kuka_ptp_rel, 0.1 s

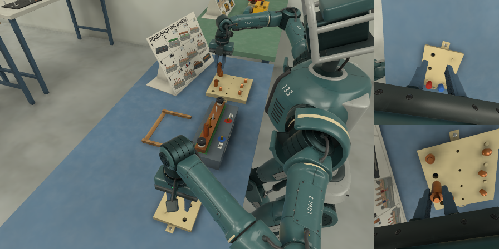R joints 122 71 -120 105 -80 88 -59, 423 -378 114, 0 0 -100, -100 0 0, 22. L joints 113 90 -102 122 -84 100 -58, 329 402 121, 0 1 -100, 100 1 0, 35. Torso joints 348. Base. Camera 184 723 736, 26 -69 -68, -94 -35 -1

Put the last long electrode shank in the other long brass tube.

R: PTP_REL {A1 0.00, A2 -1.83, A3 1.24, A4 2.17, A5 1.23, A6 0.06, A7 3.91}
R: GRIP(0.0)
